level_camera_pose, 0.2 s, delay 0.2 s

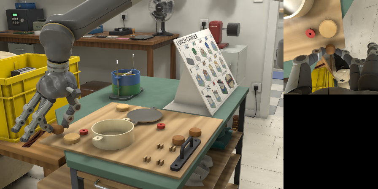R -266 367 890, -14 98 11, -72 -3 -69, 29, tips 0 -28 176, 30 115 165, 0 24 178, -30 114 166. Base. Camera 415, -1 30 95, 100 2 0
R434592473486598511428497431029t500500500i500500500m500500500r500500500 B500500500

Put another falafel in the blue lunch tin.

R432585485487598512425498434015t500503499i500496503m500495499
